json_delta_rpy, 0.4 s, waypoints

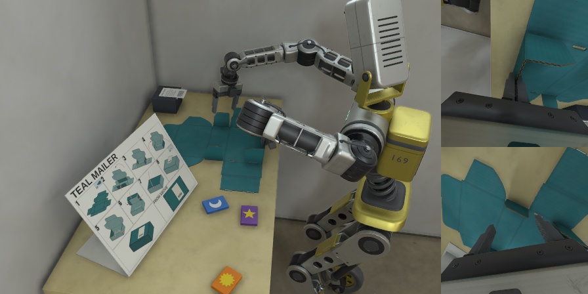R 606 -118 104, 12 10 -99, -55 -82 -15, 84. L 391 -33 61, 18 -39 -90, 94 33 5, 2. Base. Camera 23 1106 960, 35 -71 -62, -90 -44 0

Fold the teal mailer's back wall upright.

{"right": {"position": {"x": 12.5, "y": -8.7, "z": -4.7}, "rotation": {"roll": 1.6, "pitch": 5.4, "yaw": -26.3}}, "left": {"position": {"x": 0.4, "y": 0.0, "z": -18.9}, "rotation": {"roll": 0.1, "pitch": 1.1, "yaw": 0.3}}}
